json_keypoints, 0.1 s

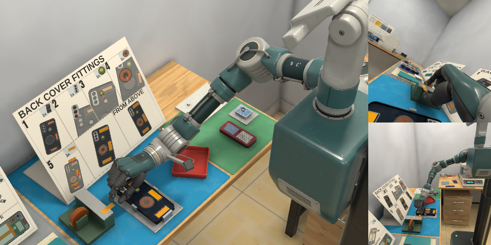R 479 240 72, 1 74 -67, 14 66 74, 11, tips 15 29 125, 15 65 125, 6 44 74, -10 40 66, -21 39 59. Base. Camera -302 811 1294, 48 -52 -70, -74 -67 -1
{"arm": {"points": [478.4, 150.7, 151.6, 477.1, 229.9, 60.1, 481.5, 250.3, 82.9], "thumb": [15.1, 28.6, 124.5], "index": [15.4, 65.5, 125.4], "middle": [6.5, 43.5, 74.3], "ring": [-9.7, 39.8, 65.6], "little": [-21.2, 39.0, 59.4]}, "base": [0.0, 0.0, 0.000]}

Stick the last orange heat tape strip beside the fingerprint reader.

{"arm": {"points": [480.3, 149.9, 148.5, 479.4, 232.0, 59.7, 483.8, 251.8, 83.4], "thumb": [14.8, 28.0, 123.7], "index": [15.3, 65.5, 125.5], "middle": [6.4, 43.5, 74.4], "ring": [-9.8, 39.8, 65.7], "little": [-20.6, 39.0, 59.4]}, "base": [0.1, 0.0, 0.000]}
